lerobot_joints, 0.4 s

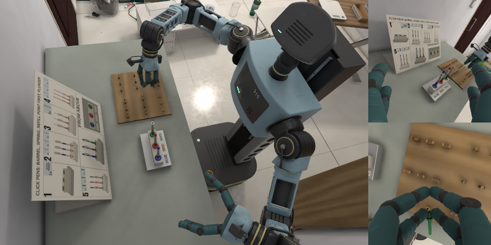R joints 75 63 -63 114 -87 87 -55, 465 -205 113, 16 27 -95, 28 -94 -22, 0, tips 18 -6 130, 19 7 131, -19 9 132, -19 -10 131. L joints 21 45 37 117 -77 93 -91, 433 321 307, 61 -73 -30, -66 -68 32, 112, tips 19 66 131, 19 -66 131, -19 -66 131, -19 66 131. Torso joints 539. Base. Camera 556 362 875, -23 -41 -88, -96 27 12
{"right_j1.pos": 75.2, "right_j2.pos": 63.1, "right_j3.pos": -62.9, "right_j4.pos": 114.1, "right_j5.pos": -87.4, "right_j6.pos": 87.4, "right_j7.pos": -55.4, "right_grip.pos": 0, "right_thumb_x.pos": 18.4, "right_thumb_y.pos": -6.4, "right_thumb_z.pos": 130.3, "right_index_x.pos": 18.6, "right_index_y.pos": 6.8, "right_index_z.pos": 130.6, "right_middle_x.pos": -18.6, "right_middle_y.pos": 9.1, "right_middle_z.pos": 131.7, "right_ring_x.pos": -18.6, "right_ring_y.pos": -9.8, "right_ring_z.pos": 131.2, "left_j1.pos": 20.8, "left_j2.pos": 45.1, "left_j3.pos": 36.8, "left_j4.pos": 117.2, "left_j5.pos": -77.4, "left_j6.pos": 93.1, "left_j7.pos": -91.4, "left_grip.pos": 100, "left_thumb_x.pos": 18.6, "left_thumb_y.pos": 66.1, "left_thumb_z.pos": 131.0, "left_index_x.pos": 18.6, "left_index_y.pos": -66.1, "left_index_z.pos": 131.0, "left_middle_x.pos": -18.6, "left_middle_y.pos": -66.1, "left_middle_z.pos": 131.0, "left_ring_x.pos": -18.6, "left_ring_y.pos": 66.1, "left_ring_z.pos": 131.0, "t1.pos": 538.8, "forward.pos": 0.0, "left.pos": 0.0, "turn_left.pos": 0.0}

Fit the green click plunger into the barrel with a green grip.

{"right_j1.pos": 65.4, "right_j2.pos": 67.5, "right_j3.pos": -53.1, "right_j4.pos": 119.0, "right_j5.pos": -74.8, "right_j6.pos": 59.1, "right_j7.pos": -86.0, "right_grip.pos": 0, "right_thumb_x.pos": 18.4, "right_thumb_y.pos": -5.2, "right_thumb_z.pos": 130.3, "right_index_x.pos": 18.6, "right_index_y.pos": 3.8, "right_index_z.pos": 129.3, "right_middle_x.pos": -18.6, "right_middle_y.pos": 2.8, "right_middle_z.pos": 129.2, "right_ring_x.pos": -18.6, "right_ring_y.pos": -4.1, "right_ring_z.pos": 128.9, "left_j1.pos": 20.8, "left_j2.pos": 45.1, "left_j3.pos": 36.8, "left_j4.pos": 117.1, "left_j5.pos": -77.4, "left_j6.pos": 93.0, "left_j7.pos": -91.4, "left_grip.pos": 100, "left_thumb_x.pos": 18.6, "left_thumb_y.pos": 66.1, "left_thumb_z.pos": 131.0, "left_index_x.pos": 18.6, "left_index_y.pos": -66.2, "left_index_z.pos": 131.0, "left_middle_x.pos": -18.6, "left_middle_y.pos": -66.2, "left_middle_z.pos": 131.0, "left_ring_x.pos": -18.6, "left_ring_y.pos": 66.2, "left_ring_z.pos": 131.0, "t1.pos": 538.7, "forward.pos": 0.0, "left.pos": 0.0, "turn_left.pos": 0.0}
